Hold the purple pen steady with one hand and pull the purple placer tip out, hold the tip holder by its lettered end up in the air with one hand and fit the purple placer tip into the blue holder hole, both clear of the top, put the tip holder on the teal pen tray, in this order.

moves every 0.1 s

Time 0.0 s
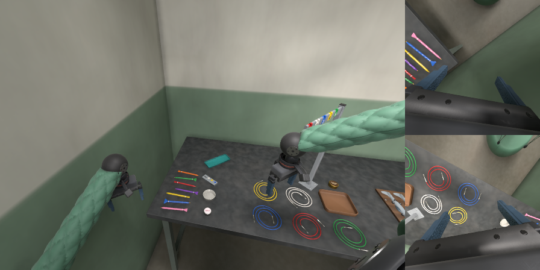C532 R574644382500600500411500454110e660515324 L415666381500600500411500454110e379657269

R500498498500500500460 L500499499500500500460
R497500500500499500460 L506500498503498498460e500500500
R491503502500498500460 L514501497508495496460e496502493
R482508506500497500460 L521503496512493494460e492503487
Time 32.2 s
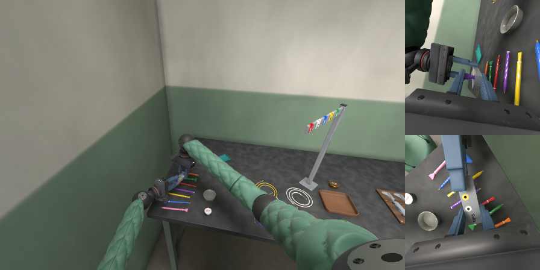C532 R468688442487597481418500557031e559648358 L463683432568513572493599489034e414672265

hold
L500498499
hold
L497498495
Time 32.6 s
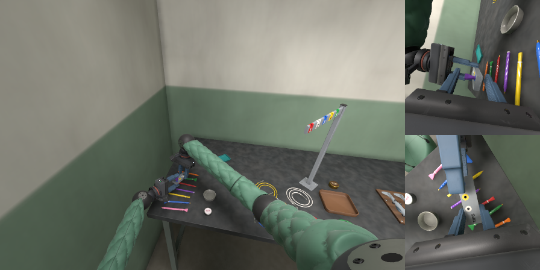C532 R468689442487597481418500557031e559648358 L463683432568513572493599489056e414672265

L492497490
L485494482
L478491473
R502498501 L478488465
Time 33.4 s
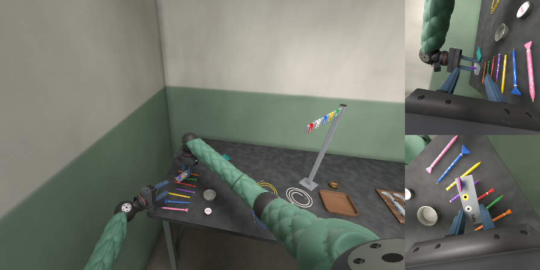C532 R474689449488598483421501561031e561646360 L453675412568513572492599489056e402677246

R535501536502509499500e503484514
R538501540502509498500 L499498498
R539499540503509498500
R537499538503510498500
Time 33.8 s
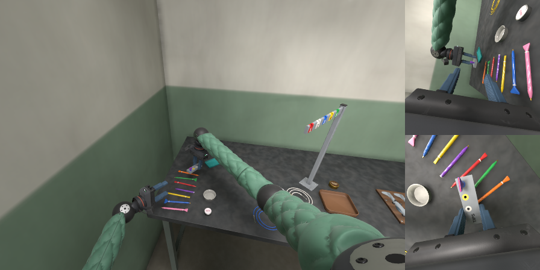C532 R490690465488598487429501571031e564640364 L452674410568513572492599489056e401678244

R538499538503510498500
R538499539503509497500
R539499540503509497500
R539499539502510497500
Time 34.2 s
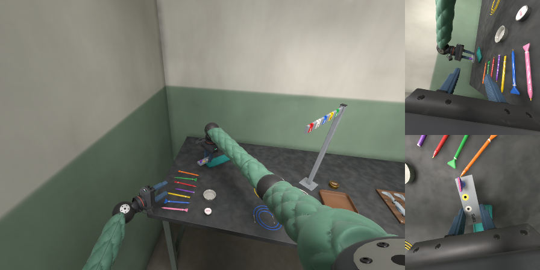C532 R506691483490599492440501580031e563632371 L452674410568513572493599489056e401678245

R539500539502510498500
R533505532503508498500
R521515518502505498500
R510520507501503498500
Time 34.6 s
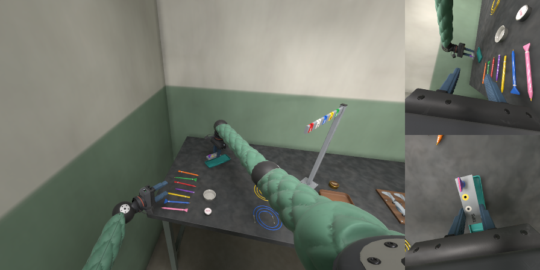C532 R520695497491599494450500587031e557622377 L452674410568513572493599489056e401678244

R503516501
R500510497
R500502496
hold
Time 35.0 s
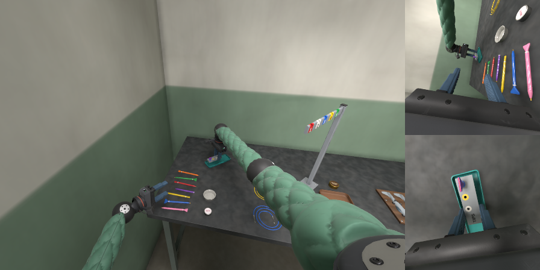C532 R521701498492600495451501587031e554620378 L452674410568513572493599489056e401678244

hold
hold
R499497497
hold
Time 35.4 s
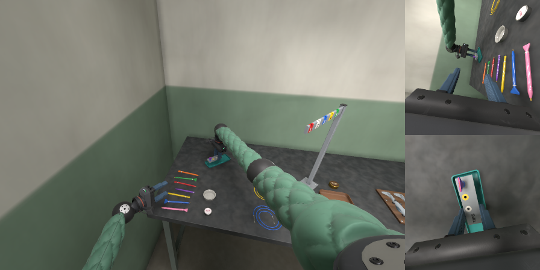C532 R521701498492600495451500587031e554620378 L452674410568513572493599489056e401678244

R501501497
R503505498501500500500
R502508498
R501509497
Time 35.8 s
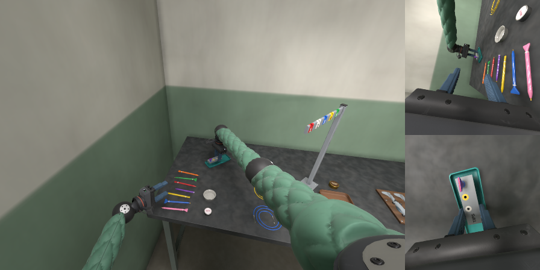C532 R522704499492600496451500587031e552619379 L452674410568513572493599489056e401678244

R500508495
R500506494
R500501493
hold
